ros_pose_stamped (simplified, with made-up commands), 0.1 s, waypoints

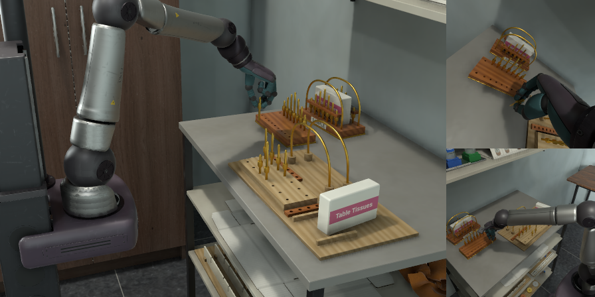R 564 210 118, 0 0 -100, 99 -12 0, 5, tips 16 36 124, 23 54 125, 6 56 125, -10 42 56, -22 41 51. Base. Camera -50 -1225 668, 30 86 -41, 94 -33 0
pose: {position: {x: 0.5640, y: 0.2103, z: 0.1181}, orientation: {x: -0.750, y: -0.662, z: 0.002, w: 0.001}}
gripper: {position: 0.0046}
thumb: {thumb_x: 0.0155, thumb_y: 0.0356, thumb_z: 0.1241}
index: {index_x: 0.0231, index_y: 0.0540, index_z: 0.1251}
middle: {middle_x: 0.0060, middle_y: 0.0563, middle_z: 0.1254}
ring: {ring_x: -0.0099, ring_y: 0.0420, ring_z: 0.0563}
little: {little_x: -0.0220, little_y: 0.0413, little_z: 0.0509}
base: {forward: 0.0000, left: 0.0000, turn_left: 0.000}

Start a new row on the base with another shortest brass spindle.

pose: {position: {x: 0.6009, y: 0.2719, z: 0.1151}, orientation: {x: -0.752, y: -0.659, z: 0.001, w: 0.001}}
gripper: {position: 0.0000}
thumb: {thumb_x: 0.0154, thumb_y: 0.0433, thumb_z: 0.1224}
index: {index_x: 0.0228, index_y: 0.0514, index_z: 0.1242}
middle: {middle_x: 0.0058, middle_y: 0.0509, middle_z: 0.1228}
ring: {ring_x: -0.0101, ring_y: 0.0414, ring_z: 0.0565}
little: {little_x: -0.0217, little_y: 0.0414, little_z: 0.0507}
base: {forward: 0.0000, left: 0.0003, turn_left: 0.000}
